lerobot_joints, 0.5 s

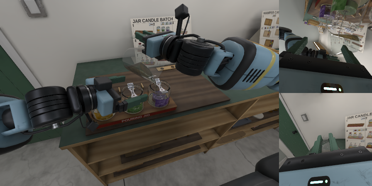R joints 119 52 -80 122 10 -50 80, 629 -152 284, 94 34 2, 34 -94 -1, 22. L joints 110 34 -81 120 -134 27 40, 489 -77 174, 36 -90 -25, 93 37 0, 108. Torso joints 363. Base. Head -16 42. Camera 210 -23 411, 71 -20 -68, -28 -96 0
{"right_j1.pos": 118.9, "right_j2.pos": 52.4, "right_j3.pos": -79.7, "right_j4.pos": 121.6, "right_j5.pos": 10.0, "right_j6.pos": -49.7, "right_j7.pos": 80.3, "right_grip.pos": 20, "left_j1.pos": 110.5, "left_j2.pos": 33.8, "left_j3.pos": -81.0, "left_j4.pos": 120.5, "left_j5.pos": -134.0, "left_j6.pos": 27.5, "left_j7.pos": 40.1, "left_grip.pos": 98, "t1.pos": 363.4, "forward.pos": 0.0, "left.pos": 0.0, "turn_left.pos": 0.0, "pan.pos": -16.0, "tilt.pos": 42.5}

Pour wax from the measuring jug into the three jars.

{"right_j1.pos": 118.8, "right_j2.pos": 52.3, "right_j3.pos": -79.7, "right_j4.pos": 121.6, "right_j5.pos": 9.9, "right_j6.pos": -49.8, "right_j7.pos": 80.3, "right_grip.pos": 0, "left_j1.pos": 110.5, "left_j2.pos": 33.8, "left_j3.pos": -81.0, "left_j4.pos": 120.5, "left_j5.pos": -134.1, "left_j6.pos": 27.5, "left_j7.pos": 40.1, "left_grip.pos": 98, "t1.pos": 363.4, "forward.pos": 0.0, "left.pos": 0.0, "turn_left.pos": 0.0, "pan.pos": -15.8, "tilt.pos": 42.4}
